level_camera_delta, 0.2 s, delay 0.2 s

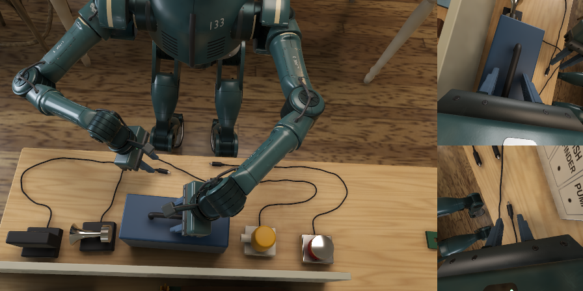R -133 904 342, 43 90 -8, -19 1 -98, 30. L -49 804 169, -50 87 -1, -1 0 100, 47. Base. Camera 959, 6 91 41, 100 -6 0

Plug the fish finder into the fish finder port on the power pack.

R520539495500501500500 L497516501500500499501 B500500500
